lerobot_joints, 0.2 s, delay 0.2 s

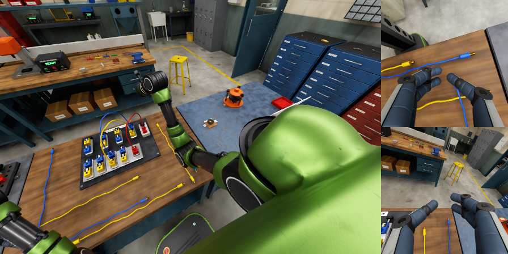R joints 1 38 111 15 -95 80, 749 -258 347, 80 -42 -44, -26 -89 38, 24, tips 0 -21 145, 12 20 147, -12 20 146. L joints 21 22 103 -35 -108 -165, 471 458 85, -41 2 -91, 47 86 -19, 9, tips 0 13 144, 12 -14 145, -12 -13 146. Torso joints 589. Base. Head -38 48. Camera 97 -47 732, 52 -41 -75, -61 -79 0
{"right_j1.pos": 0.8, "right_j2.pos": 38.0, "right_j3.pos": 111.1, "right_j4.pos": 15.2, "right_j5.pos": -95.4, "right_j6.pos": 80.0, "right_grip.pos": 19, "right_thumb_x.pos": 0.0, "right_thumb_y.pos": -21.2, "right_thumb_z.pos": 145.3, "right_index_x.pos": 11.5, "right_index_y.pos": 19.8, "right_index_z.pos": 146.7, "right_middle_x.pos": -11.5, "right_middle_y.pos": 20.3, "right_middle_z.pos": 146.5, "left_j1.pos": 20.9, "left_j2.pos": 22.1, "left_j3.pos": 103.0, "left_j4.pos": -34.6, "left_j5.pos": -108.4, "left_j6.pos": -165.2, "left_grip.pos": 7, "left_thumb_x.pos": 0.0, "left_thumb_y.pos": 13.0, "left_thumb_z.pos": 143.9, "left_index_x.pos": 11.5, "left_index_y.pos": -13.6, "left_index_z.pos": 145.5, "left_middle_x.pos": -11.5, "left_middle_y.pos": -13.4, "left_middle_z.pos": 145.5, "t1.pos": 588.7, "forward.pos": 0.0, "left.pos": 0.0, "turn_left.pos": 0.0, "pan.pos": -37.7, "tilt.pos": 48.4}

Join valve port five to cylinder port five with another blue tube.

{"right_j1.pos": 0.8, "right_j2.pos": 38.0, "right_j3.pos": 111.3, "right_j4.pos": 15.2, "right_j5.pos": -95.6, "right_j6.pos": 80.0, "right_grip.pos": 19, "right_thumb_x.pos": 0.0, "right_thumb_y.pos": -21.0, "right_thumb_z.pos": 145.0, "right_index_x.pos": 11.5, "right_index_y.pos": 20.6, "right_index_z.pos": 146.1, "right_middle_x.pos": -11.5, "right_middle_y.pos": 20.4, "right_middle_z.pos": 147.2, "left_j1.pos": 16.5, "left_j2.pos": 38.1, "left_j3.pos": 65.2, "left_j4.pos": -48.0, "left_j5.pos": -110.2, "left_j6.pos": -168.5, "left_grip.pos": 14, "left_thumb_x.pos": 0.0, "left_thumb_y.pos": 18.2, "left_thumb_z.pos": 145.4, "left_index_x.pos": 11.5, "left_index_y.pos": -17.2, "left_index_z.pos": 146.5, "left_middle_x.pos": -11.5, "left_middle_y.pos": -17.4, "left_middle_z.pos": 146.6, "t1.pos": 588.7, "forward.pos": 0.0, "left.pos": 0.0, "turn_left.pos": 0.0, "pan.pos": -37.6, "tilt.pos": 48.4}
